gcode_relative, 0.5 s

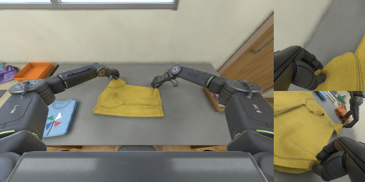R 563 -147 821, 5 7 -100, 6 100 7, 1, tips 14 36 102, 18 49 105, 3 50 104, -11 45 102, -24 47 91. L 637 164 841, 6 -3 -100, -84 54 -7, 0, tips 14 -36 102, 17 -51 105, 3 -48 104, -10 -46 103, -24 -47 92. Base. Head 0 54. Camera 128 0 1384, 58 0 -82, 0 -100 0

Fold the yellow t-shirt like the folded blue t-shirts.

T1 G91 G1 X-12.6 Y0.1 Z8.5 A-0.1 B-6.0 C0.0 S0.0
T2 G91 G1 X-28.3 Y3.1 Z17.5 A-0.8 B-3.0 C6.0 S0.0
